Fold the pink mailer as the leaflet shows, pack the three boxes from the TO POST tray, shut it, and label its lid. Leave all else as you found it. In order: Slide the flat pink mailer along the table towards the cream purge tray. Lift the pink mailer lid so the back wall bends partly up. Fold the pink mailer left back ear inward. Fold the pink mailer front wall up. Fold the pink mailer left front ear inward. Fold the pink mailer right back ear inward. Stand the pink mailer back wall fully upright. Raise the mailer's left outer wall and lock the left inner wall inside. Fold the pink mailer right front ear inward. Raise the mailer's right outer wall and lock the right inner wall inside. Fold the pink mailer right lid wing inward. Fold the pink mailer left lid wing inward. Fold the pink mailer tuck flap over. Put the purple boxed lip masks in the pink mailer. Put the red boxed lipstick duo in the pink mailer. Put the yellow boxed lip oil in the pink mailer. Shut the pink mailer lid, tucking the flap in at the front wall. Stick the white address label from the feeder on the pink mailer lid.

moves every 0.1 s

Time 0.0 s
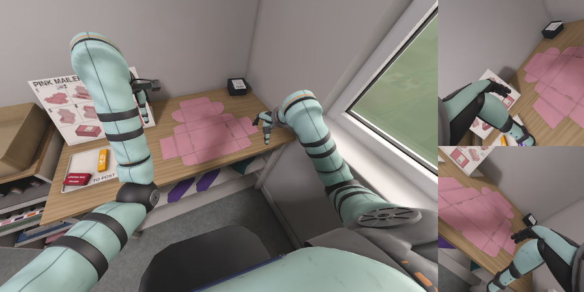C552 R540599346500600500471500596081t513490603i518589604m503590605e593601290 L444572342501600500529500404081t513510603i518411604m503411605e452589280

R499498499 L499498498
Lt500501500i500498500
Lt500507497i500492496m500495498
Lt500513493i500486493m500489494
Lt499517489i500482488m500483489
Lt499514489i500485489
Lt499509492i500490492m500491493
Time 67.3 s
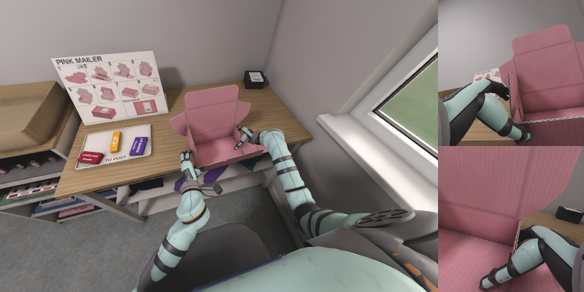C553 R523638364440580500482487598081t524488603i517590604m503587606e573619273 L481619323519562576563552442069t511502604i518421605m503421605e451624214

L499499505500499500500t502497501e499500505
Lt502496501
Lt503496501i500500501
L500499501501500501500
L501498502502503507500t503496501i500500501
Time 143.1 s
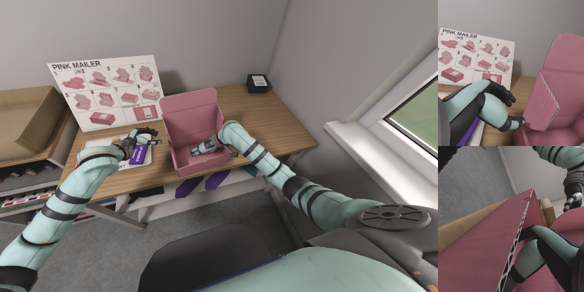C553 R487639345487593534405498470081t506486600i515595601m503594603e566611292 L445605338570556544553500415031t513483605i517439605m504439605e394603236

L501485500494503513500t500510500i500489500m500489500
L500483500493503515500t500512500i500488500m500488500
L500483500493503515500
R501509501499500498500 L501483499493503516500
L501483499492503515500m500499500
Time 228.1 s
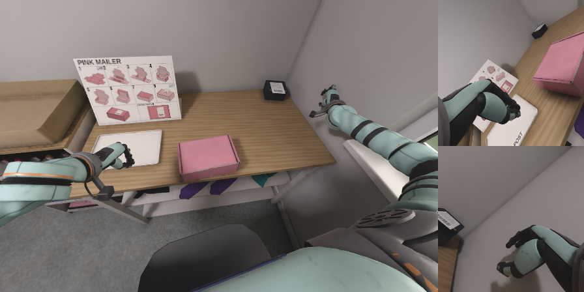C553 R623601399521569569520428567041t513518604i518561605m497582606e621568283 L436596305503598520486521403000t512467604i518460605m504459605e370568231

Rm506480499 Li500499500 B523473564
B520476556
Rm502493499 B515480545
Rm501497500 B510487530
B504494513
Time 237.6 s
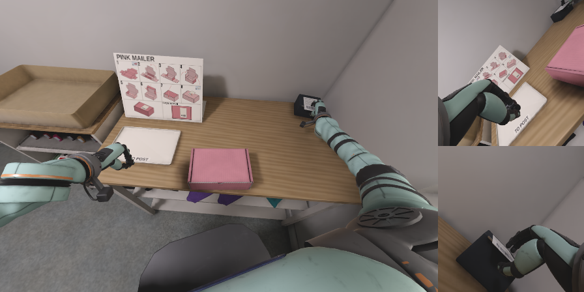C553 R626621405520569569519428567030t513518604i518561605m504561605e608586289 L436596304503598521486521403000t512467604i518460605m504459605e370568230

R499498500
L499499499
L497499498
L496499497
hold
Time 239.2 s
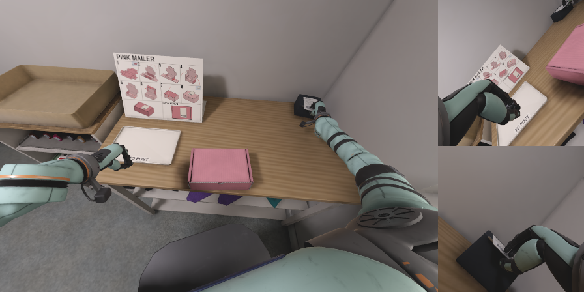C553 R625621406520569569519428567011t513526604i517549606m504550606e608586289 L435596304503598520486521403000t512467604i518460605m504459605e370567229

Rt499504500i500494500m500495500
Rt500504500i500494500m500500499
Rt500504500i500498500m500500499
Rt500502500i500498499m500498499
Rt501506498i500493497m500496499
Rt501507498i500492497 Li500499500
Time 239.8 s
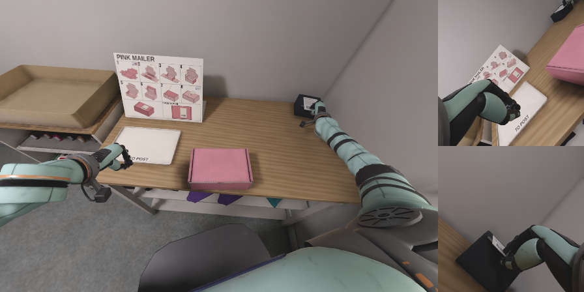C553 R625621406520569569519428566007t513528605i518546606m504548605e608586290 L435596304503598521486521403000t512467604i518460605m504459605e370567229

hold
R500499499
hold
hold
R500498500t501508498m500496499
R500496501t501509497i499493497
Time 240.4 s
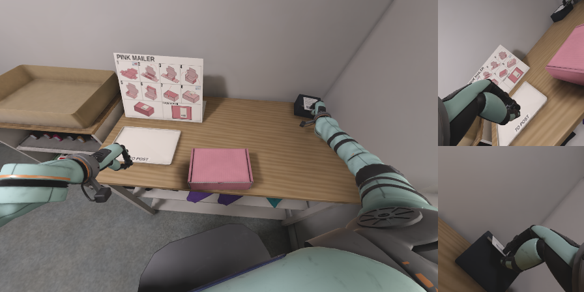C553 R626621406520569569519428566004t513529604i518545605m504547605e608586290 L435596304503598521486521403000t512467604i518460605m504459605e370567229

R501493502t501510496i499492497m500496498
R501492503t501511496i499492497m500496498
R501492503i499491497
R501493502t501509498m500497499
R500495500t501509497i499491496
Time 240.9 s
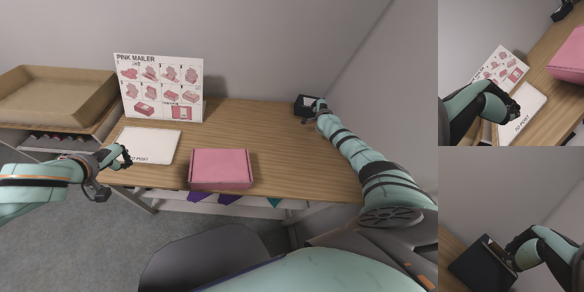C553 R626618407520569569519428567000t513533603i518542605m503544604e609584291 L435596304503598520486521403000t512467604i518460605m504459605e370567229

Rt501511497i498490496m500497499
R500493498t501512496i498489496m500496499
R499487497
R498480492i500488495m501495498
R497473487t502513495
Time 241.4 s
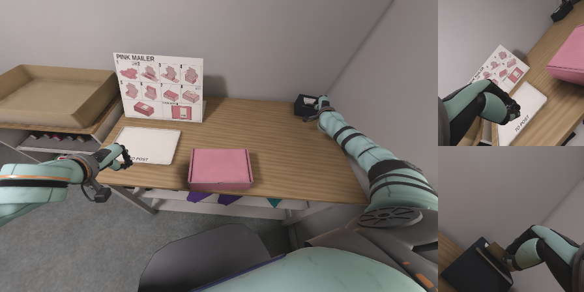C553 R626613405520569569520428566000t512534603i516541605m503543605e613579288 L435596304503598520486521403000t512467604i518460605m504459605e370567229

R493467482
R488463476501499500500e523470480
R477467476504497500500
R466473479507495500500
R461478480509493499500
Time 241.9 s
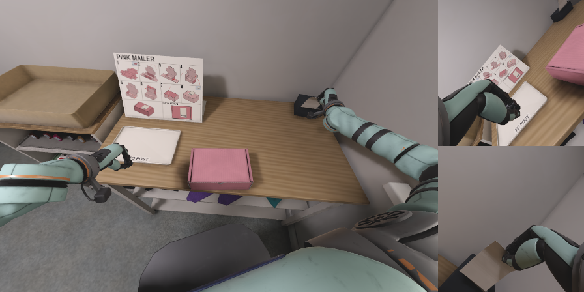C553 R615596395518565574517424563000t512534603i517541605m504543605e624566279 L435596304503598521486521403000t512467604i518460605m504459605e370567229

R459483480510492499500
R458489478511492500500
R458492476511492500500
R458494475511492500500
R458495474511492500500e495526488
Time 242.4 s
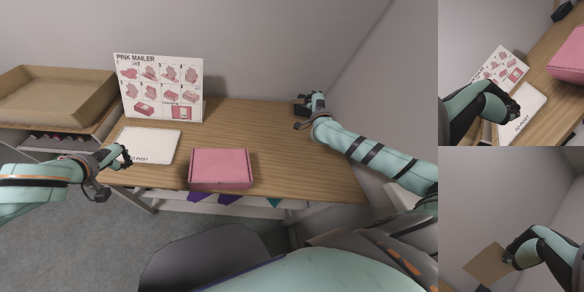C553 R592590382507550586508414550000t512534603i517541605m504543605e625571271 L435596304503598520486521403000t512467604i518460605m504459605e370567229

R458495474510492500500e494527488
R458494475510492500500
R458495475511493500500
R457495475511492500500
R458495475511492500500
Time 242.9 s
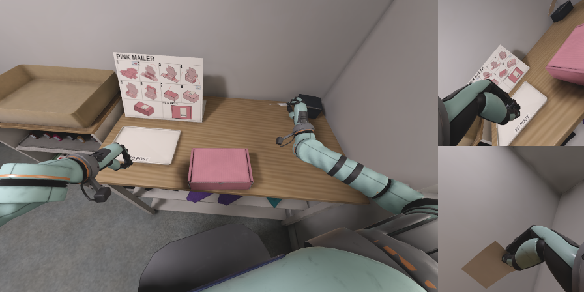C553 R569588368494533594502406533000t512534603i517541605m504543605e621585266 L435596304503598520486521403000t512467604i518460605m504459605e370567229

R458495474511492499500
R458495474511492499500
R458495475510492500500
R458495476510492500500
R459495476511492500500
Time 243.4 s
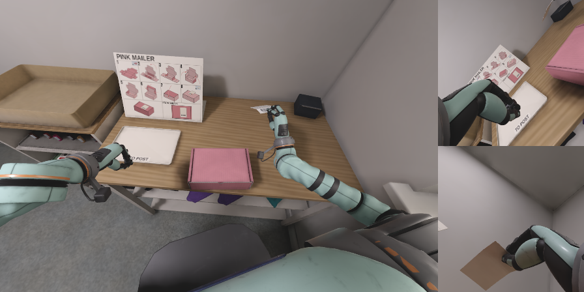C553 R546585355481515597499401515000t512534603i517541605m504543605e613598263 L435596304503598520486521403000t512467604i518460605m504459605e370567229

R472496483508494500500
R489498493
hold
R500499500m500494497 Lt501496499
hold
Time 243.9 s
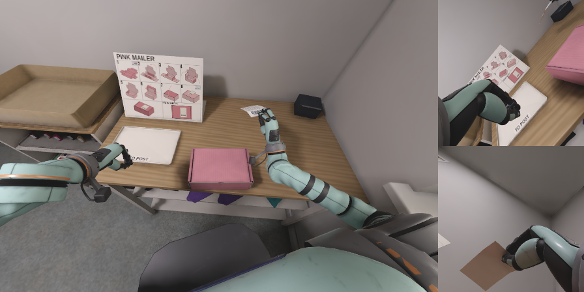C553 R538585351476509597498400508000t512534604i517541605m504543605e610602263 L435596304503598521486521403000t512467604i518460605m504459605e370567229

hold
hold
hold
R501499499
Li500501499
hold
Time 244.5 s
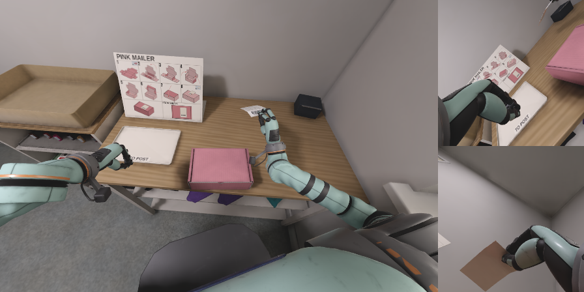C553 R538585351476508597498400508000t512534604i517541605m504542605e610602263 L435596304503598520486521403000t512467604i518460605m504459605e370567229

hold
B499501497
Li500499500 B493507485
B485516468
B478524453
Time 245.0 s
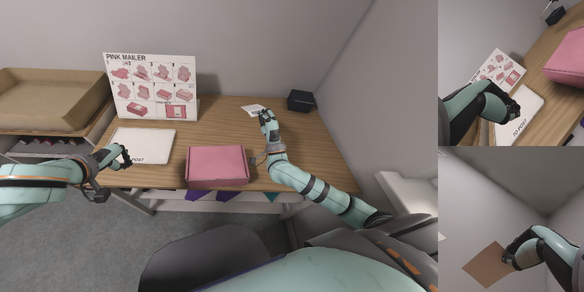C554 R538585350476509597498400509000t512534604i517541605m504542605e609601264 L435596303503598520486520403000t512467604i518460605m504459605e370567226

B473528444
B472529441
R499499500 B475527446
B481521458
B488512474
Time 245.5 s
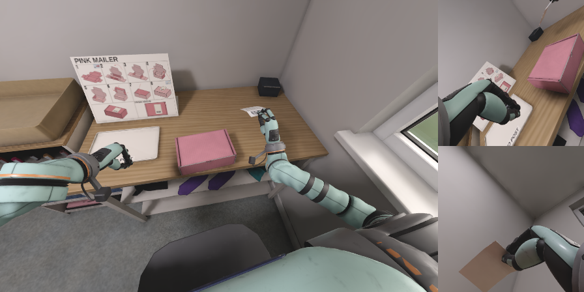C553 R538584351476508597498400508000t512534604i517541605m504542605e610602267 L435596305503598521486521403000t512467604i518460605m504459605e371567231

hold
hold
Lt500497499
hold
Rt501512496i500490496
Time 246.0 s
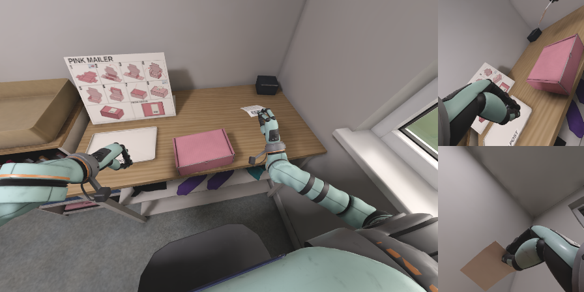C553 R538585351476509597498400508000t512534604i517541605m504542605e609602263 L435596304503598520486521403000t511467604i518460605m504459605e370567229

hold
hold
hold
Rt501513495i498493497m500494496
hold
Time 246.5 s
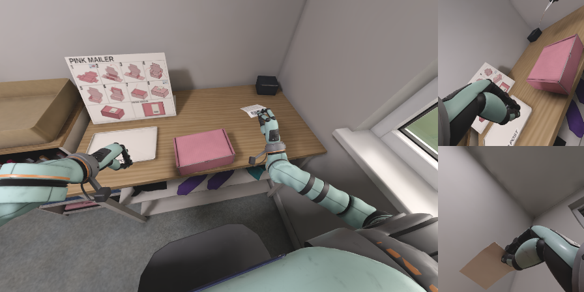C553 R538585351476509597498400508000t513533604i519540605m503542604e609602263 L435596304503598520486521403000t511467604i518460605m504459605e370567229

R493501495 L505500504500501500500
R475506486500500502500 L518503519500504500500
R461511480500500503500 L528506532500507500500
R457513479500500503500 L532507537500508500500
R457513479500499503500 L533507536501508500500
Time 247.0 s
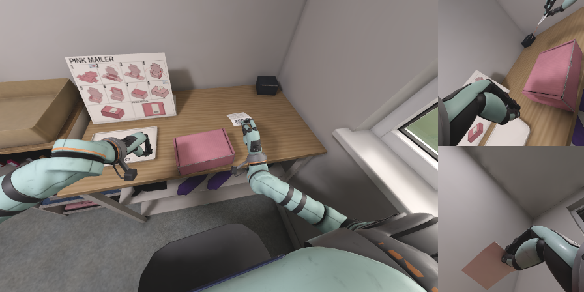C553 R521590342476508597502400509000t512533604i518540605m503542604e597612260 L447599319505598520476520405000t511467604i518460605m504459605e378575245

R456513477500499503500 L533506535501508500500
R456513476499499503500e463518493 L533506535501508500500
R457513477499499503500e463514495 L533506535501508499500
R459516482500499503500e464511497 L533507536500507499500
R466524493500499502500e469507503 L532507537501507500500
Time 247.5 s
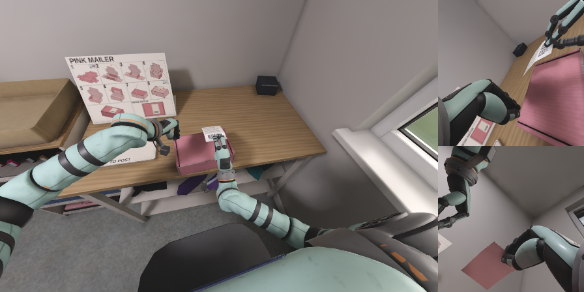C553 R498600332475507597508401509000t512533604i518540605m503542604e576622255 L466604339508598518462520410000t511467604i518460605m504459605e393579264

R477525501e478504507 L527505530501507500500
R489513501e490502505 L515502515
R498502500 L505499503
R501499498500500500500
Lt501496499
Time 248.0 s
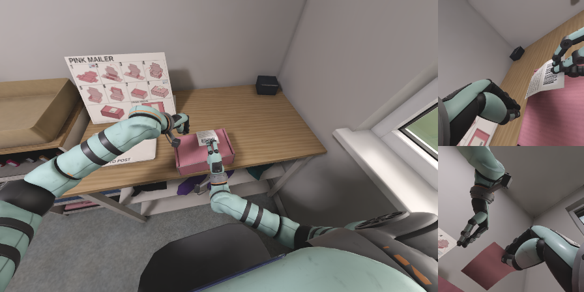C553 R494605332475507597509401509000t512533604i518540605m503542604e570623257 L471605345509598519458521412000t511467604i518460605m504459605e401579271

hold
R500501500500499500500
R500505500500496498500
R501507500500495497500 L504500501
R501506499 L514503504
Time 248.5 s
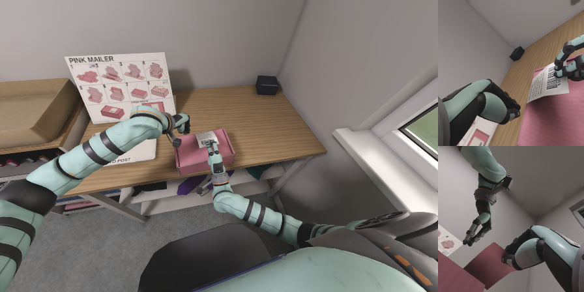C553 R494608332471508595505401510000t512533604i518540605m503542604e573622258 L473606346509598519458521412000t511467604i518460605m504459605e401579271

R500505499 L521505507
R500504499 L524505508
R501504498499500499500 L524506508
R502507495495500498500 L524508508
R502510493492500498500 L521511506
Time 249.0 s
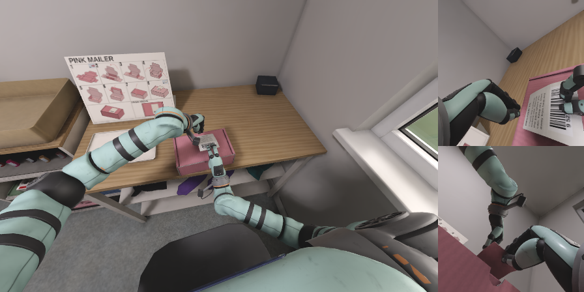C553 R494612331471513595503401515000t512533604i518540605m503542604e573622257 L485610351509598518458521412000t511467604i518460605m504459605e413582276

R501510495490500497500 L514517503
R500507497490500497500t502514494i498492496 L507519502
R499502499494500498500 L503513500
R499500499 L501508499
L499507499
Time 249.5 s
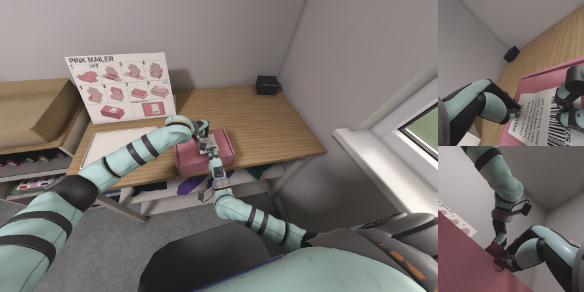C553 R494616330471525593500403526000t512534604i516541605m503542604e574623252 L489618352509598519458521412000t512466604i518459605m504459605e418586276

L499505499t501495499i500501499m500501499
Lt501490496i499505497m500503498
L500504500t502486494i499509495m500505497
Li499508496
Li499506497
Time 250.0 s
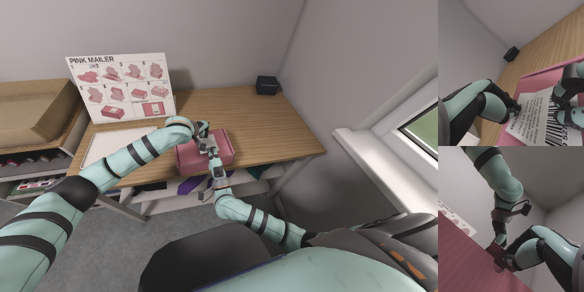C553 R494616331471525593500403526000t512534603i515541605m503542604e574623253 L489619352509598519458521412000t511463602i520462604m503460604e418586277

R501498499t501508497i501494497m501496498
R501497499t500501500i500499500m500499500
Rt500499500i500501500m500501500
Rt500499500i500502500m500502500
R500498500t500498500i499502500m500502500 Lt503489496i497507497
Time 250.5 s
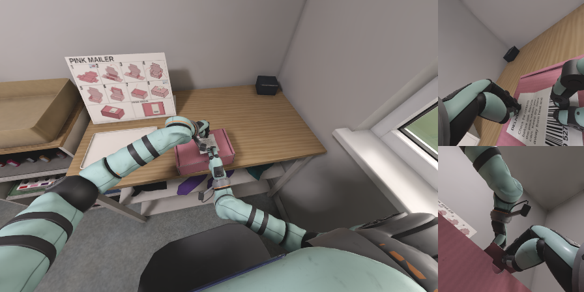C553 R494615330471525593500403526000t512531604i516541605m503544604e574623253 L489619352509598519458521412000t511462602i520461604m503460604e418586277

R500498500t500498500i499505501m500503500
Rt500493500i499510499m500508500 Lt503488496
Rt500491500i501515500 Li497508496
Rt501491500i502511500m500506501
Rt501493500i502506500m500503501 Li498509496
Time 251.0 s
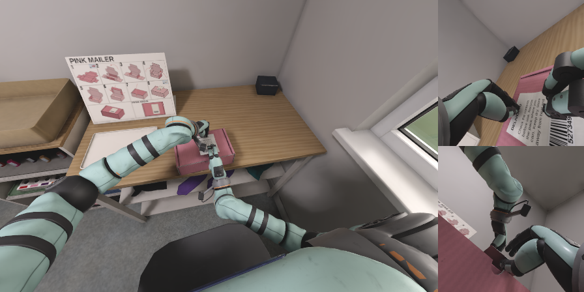C553 R494615331471525593500403526017t512523604i516554605m503552605e574623253 L489619352509598519458521412000t511461603i516458605m503459604e418586277

hold
Ri501499500m500501500
Li500511495
hold
Rt501495501
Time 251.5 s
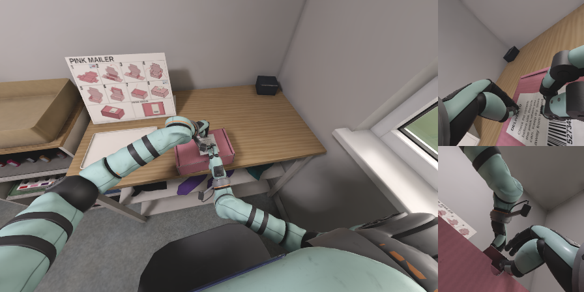C553 R494615331471525593500403526018t513523604i518553605m503553605e574623253 L489619352509598519458521412000t510461603i514457605m503459604e418586277

hold
hold
R501500496t501496501
R502500493
R502500490
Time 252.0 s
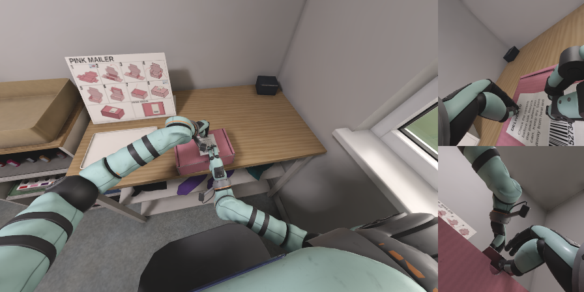C553 R494615329471525593500403526019t514522604i518553605m503553605e574623252 L489619352509598519458521412000t510461603i515457605m503459604e418586277

R503499488
R504498487
R505496484t499501500e508498491
R514492476t499505500e517495484
R525487470t499506500
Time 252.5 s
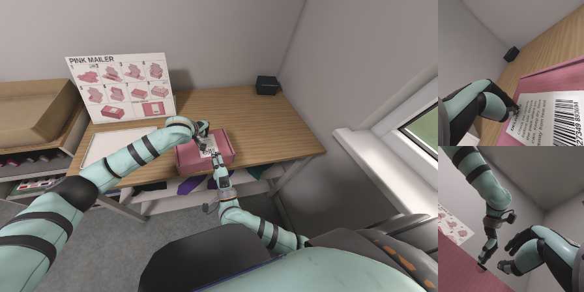C553 R500613319471525592500403526019t513522605i518553605m503553605e580621245 L489619352509598519458521412000t510461603i515458605m503459604e418586277

R534483476
R540482485 L499502499
R543481490 L499496498
R540482492 L500489494
R524488495 L505488482
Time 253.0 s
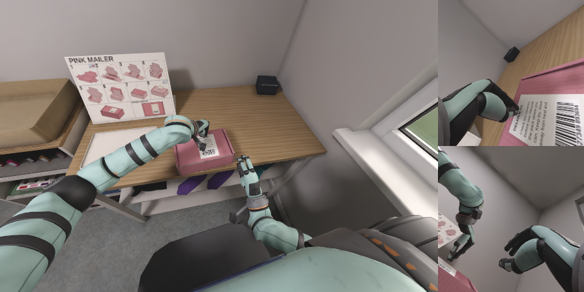C553 R521604311471525592500404526016t513525605i518553605m503553605e600611235 L489616350509598519458521412000t509462603i515458605m503458605e417586276

L508493472
R500498498 L505501478
L501508491
L500511498
R500499500 L500509499
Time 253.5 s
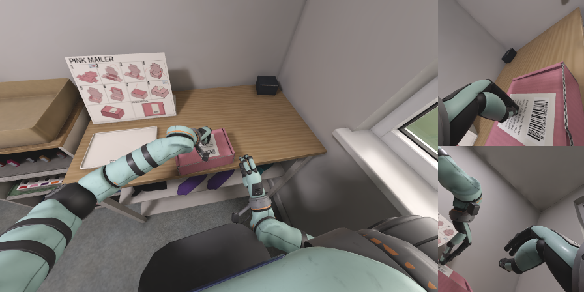C553 R522603311471525593500403526016t513525605i518553605m503553605e602609235 L491619343509598519458521412000t509462603i515458605m503459605e416590273

L500504499t504492496i502508497m501504498
Lt505488495i502511495m501505497
L500504499
L500503499i499510496m501506498
L501496497i497507497
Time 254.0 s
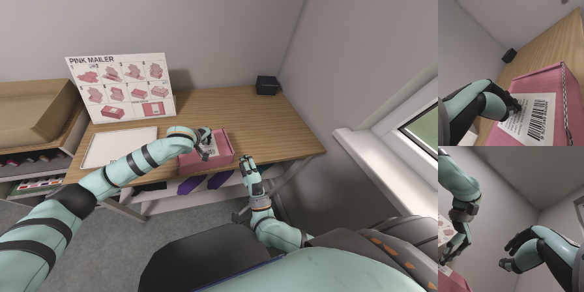C553 R522603312471525593500403526016t513525605i518553605m503553605e602609235 L491619343509598519458521412000t512460602i520462604m504458604e416590273

L502489492
L505488481t502491496e496499498
L508493471t502492497i498505498m500504498
L506501477
L502508490
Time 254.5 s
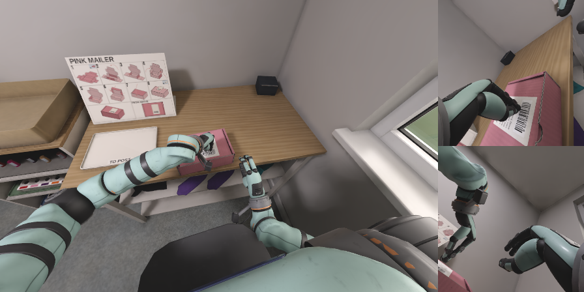C553 R522603311471525593500403526016t513525605i518553605m503553605e602609235 L494617334509598519458521412000t511460603i518462604m504458605e415592271

L500510498t503494498i498505498
L499509499t502496499i499503499m500503499
L500505499t501503501i500499501m499501500
Lt502501500i501500500m500501500
Lt503497499i499503499m500503499
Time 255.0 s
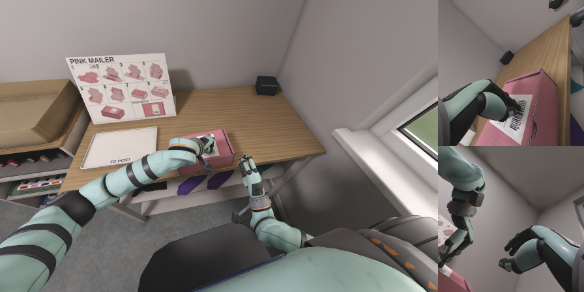C553 R522603312471525593500403526016t513525605i518553605m503553605e602609235 L494620334509598519458521412000t511461603i519461604m503458605e415593271

Lt503492497i498506497m501504498
Lt503489496i498507497m501505498
Lt504489495i499508496
L499504499
Lt503492496i499506497
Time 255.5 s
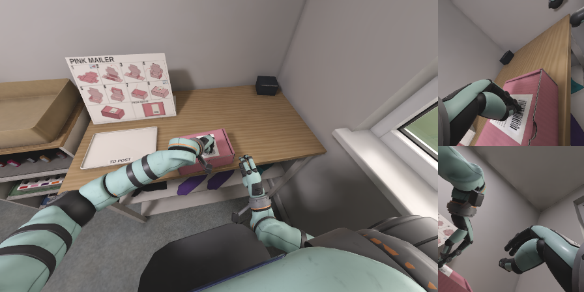C553 R522603312471525593500403526016t513525605i518553605m503553605e602609235 L494620334509598519458521412000t512459602i520463603m504458604e415593270

Lt502491496
Rt500498500i500503500m500503500 L499502499
Rt500492500i500508500m500508500 L499491499t502502500i499498501m500496501
Rt500487500i500513500m500513500 L497479498t501521503i500480503m499482502
Rt500483500i500516500m500516500 L486475490t501534503i500467502m500472502
Rt500486500i500514500m500513500 L473479481t502534503i499466501m500473500
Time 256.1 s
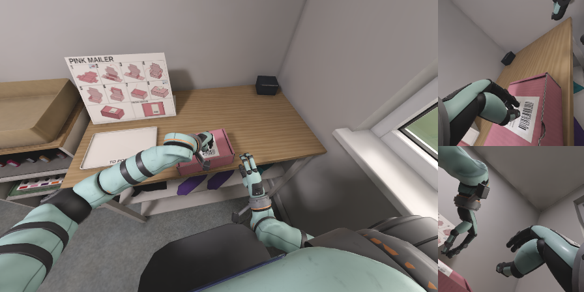C553 R522603311471525593500403526039t512514605i518566606m503566605e602609235 L491613332509598519458521412017t512474605i519447607m503443607e412591270

Rm500508500 L467481476t501521500i498479499
L465481476
Ri500501500 L466482477e466487483
L467482478i500500499
L467481478
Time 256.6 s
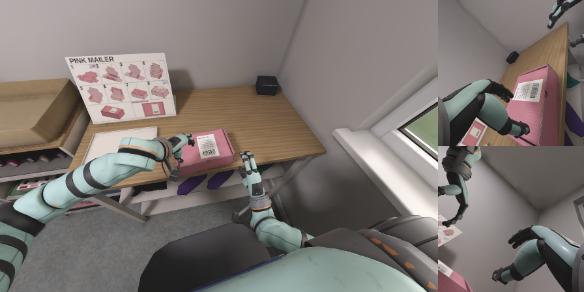C553 R522603311471525593500403526056t512505605i518574606m503574605e602609235 L473603320509598519458521412056t513495605i517426606m504426606e394586260

L466482477
L466482477
L469483479
L482489487
L494495495
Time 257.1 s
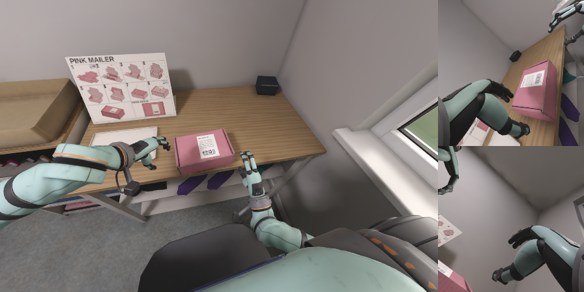C553 R522603312471525593500403526057t512505605i518574606m503574605e602609235 L457595309509598519458521412057t513495605i518426605m504426606e380577248

hold
L501499500
hold
hold
hold
R501499498
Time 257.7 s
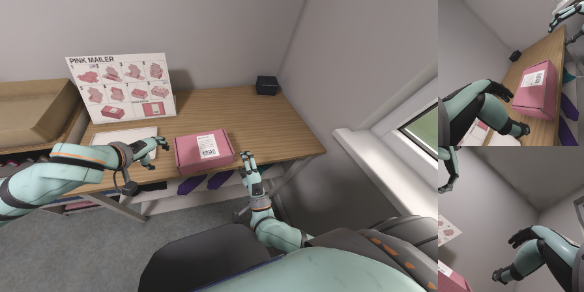C553 R522603311471525593500403526057t512505605i518574606m503574605e602609235 L457595309509598519458521412057t513495605i518426605m504426606e379576247

hold
hold
hold
hold
hold
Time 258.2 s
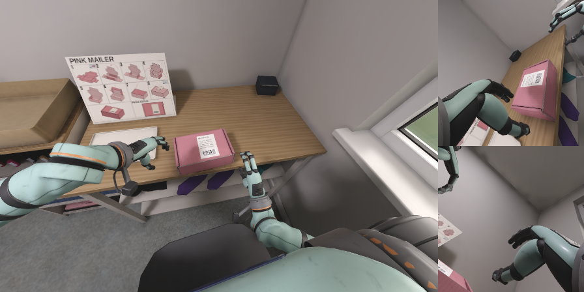C553 R522603311471525593500403526057t512505605i518574606m503574605e602609235 L457595309509598519458521412057t513495605i518426605m504426606e379576247

hold
hold
